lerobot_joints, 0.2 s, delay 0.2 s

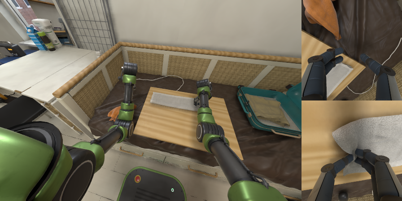R joints -2 48 55 -33 -95 -92, 759 -245 43, 12 12 -98, -3 99 12, 0, tips 0 -2 143, 12 15 145, -12 12 147. L joints 4 36 104 -21 -95 -162, 669 310 200, 12 7 -99, 84 53 14, 40, tips 0 29 145, 12 -28 147, -12 -28 146. Torso joints 237. Base. Head 14 48. Camera 111 19 719, 65 16 -74, 24 -97 0
{"right_j1.pos": -1.7, "right_j2.pos": 48.2, "right_j3.pos": 54.6, "right_j4.pos": -33.3, "right_j5.pos": -94.9, "right_j6.pos": -92.4, "right_grip.pos": 0, "right_thumb_x.pos": 0.0, "right_thumb_y.pos": -2.0, "right_thumb_z.pos": 143.1, "right_index_x.pos": 11.5, "right_index_y.pos": 15.3, "right_index_z.pos": 145.2, "right_middle_x.pos": -11.5, "right_middle_y.pos": 12.1, "right_middle_z.pos": 146.7, "left_j1.pos": 4.0, "left_j2.pos": 36.0, "left_j3.pos": 104.0, "left_j4.pos": -20.6, "left_j5.pos": -94.9, "left_j6.pos": -162.0, "left_grip.pos": 32, "left_thumb_x.pos": 0.0, "left_thumb_y.pos": 29.2, "left_thumb_z.pos": 145.3, "left_index_x.pos": 11.5, "left_index_y.pos": -28.3, "left_index_z.pos": 146.5, "left_middle_x.pos": -11.5, "left_middle_y.pos": -28.3, "left_middle_z.pos": 146.3, "t1.pos": 236.7, "forward.pos": 0.0, "left.pos": 0.0, "turn_left.pos": 0.0, "pan.pos": 13.9, "tilt.pos": 47.9}

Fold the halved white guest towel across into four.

{"right_j1.pos": -3.2, "right_j2.pos": 46.5, "right_j3.pos": 63.6, "right_j4.pos": -35.0, "right_j5.pos": -98.4, "right_j6.pos": -94.5, "right_grip.pos": 0, "right_thumb_x.pos": 0.0, "right_thumb_y.pos": 21.2, "right_thumb_z.pos": 127.3, "right_index_x.pos": 11.5, "right_index_y.pos": -3.1, "right_index_z.pos": 136.8, "right_middle_x.pos": -11.5, "right_middle_y.pos": -13.3, "right_middle_z.pos": 134.3, "left_j1.pos": 4.0, "left_j2.pos": 35.9, "left_j3.pos": 104.1, "left_j4.pos": -20.6, "left_j5.pos": -94.9, "left_j6.pos": -162.0, "left_grip.pos": 32, "left_thumb_x.pos": 0.0, "left_thumb_y.pos": 29.3, "left_thumb_z.pos": 145.2, "left_index_x.pos": 11.5, "left_index_y.pos": -28.8, "left_index_z.pos": 146.7, "left_middle_x.pos": -11.5, "left_middle_y.pos": -28.6, "left_middle_z.pos": 146.4, "t1.pos": 236.8, "forward.pos": 0.1, "left.pos": -0.1, "turn_left.pos": 0.0, "pan.pos": 13.8, "tilt.pos": 47.9}
